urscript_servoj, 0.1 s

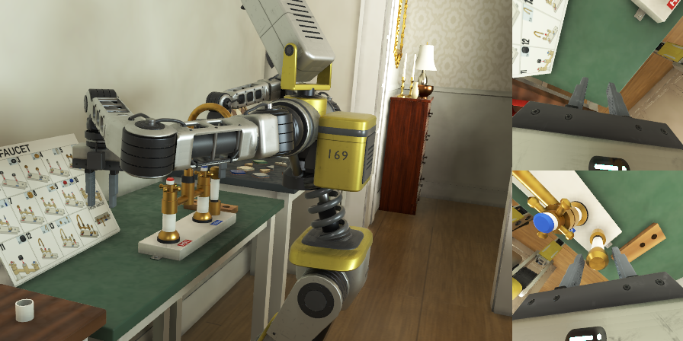R joints 111 55 -112 126 -82 80 8, 349 -197 159, 0 1 -100, 87 -49 0, 52. L joints 82 70 -74 114 -89 99 -30, 389 313 181, -1 0 -100, -96 -28 1, 35. Torso joints 402. Base. Camera -290 1269 502, 32 -92 -20, -94 -34 6
servoj([1.9406, 0.9573, -1.9463, 2.2021, -1.4359, 1.3882, 0.1391]) # right
rq_move(135) # right
servoj([1.4294, 1.2156, -1.2867, 1.9819, -1.5491, 1.7341, -0.5263]) # left
rq_move(173) # left
set_torso([0.402])
set_base([0.000, 0.000, 0.0000])

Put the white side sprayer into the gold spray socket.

servoj([1.9740, 0.9636, -1.9163, 2.1957, -1.3882, 1.4272, 0.1263]) # right
